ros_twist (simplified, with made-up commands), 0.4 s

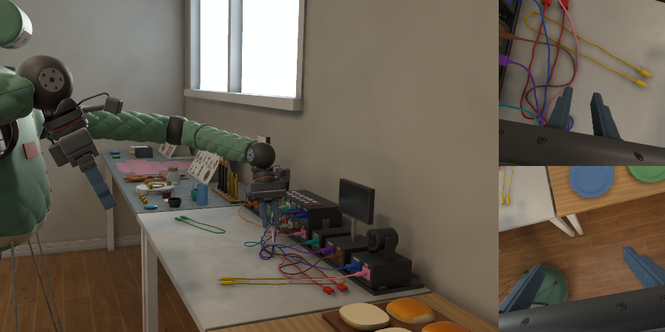R 395 -525 352, 41 8 -91, 20 -98 0, 110. L 807 -19 137, 8 -42 -90, -98 -18 -1, 27. Base. Camera 498 -1392 549, 17 97 -17, 99 -17 2

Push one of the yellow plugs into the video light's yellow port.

right_twist: {linear: {x: 0.000, y: 0.000, z: 0.000}, angular: {x: 0.00, y: 0.00, z: 0.00}}
right_gripper: {position: 0.110}
left_twist: {linear: {x: -0.116, y: -0.073, z: -0.026}, angular: {x: 0.01, y: 0.00, z: -1.53}}
left_gripper: {position: 0.027}
cmd_vel: {linear: {x: 0.000, y: 0.000}, angular: {z: 0.000}}
